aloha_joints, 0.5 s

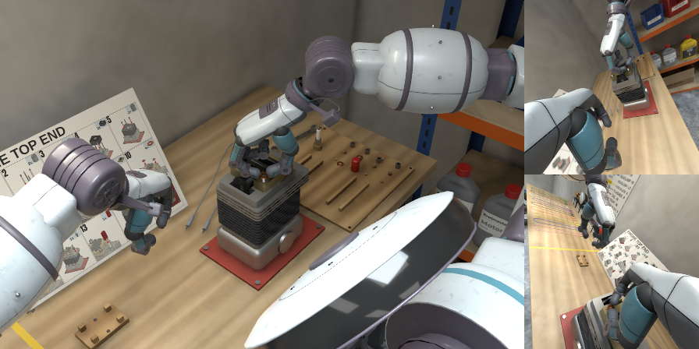R joints 12 107 40 124 112 -56 -1, 598 -283 1048, 0 0 -100, 71 70 0, 2, tips 24 41 134, 27 71 136, 9 55 80. L joints 133 39 -76 119 91 -69 23, 617 -43 1047, 1 0 -100, -49 87 0, 12, tips 24 -35 134, 26 -81 136, 9 -54 93. Torso joints 289. Base. Camera -30 322 1786, 55 -53 -65, -70 -71 -1
[2.327, 0.681, -1.320, 2.075, 1.581, -1.211, 0.395, 0.10, 0.024, -0.035, 0.134, 0.026, -0.081, 0.136, 0.009, -0.054, 0.093, 0.205, 1.874, 0.694, 2.165, 1.952, -0.974, -0.011, 0.01, 0.024, 0.041, 0.134, 0.027, 0.071, 0.136, 0.009, 0.055, 0.080, 0.289, 0.000, 0.000, 0.000]

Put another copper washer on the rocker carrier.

[2.327, 0.681, -1.320, 2.075, 1.581, -1.211, 0.395, 0.10, 0.024, -0.034, 0.134, 0.026, -0.081, 0.136, 0.009, -0.054, 0.093, 0.201, 1.868, 0.687, 2.171, 1.941, -0.967, -0.010, 0.00, 0.025, 0.044, 0.132, 0.028, 0.067, 0.134, 0.009, 0.055, 0.080, 0.289, 0.000, 0.000, 0.000]
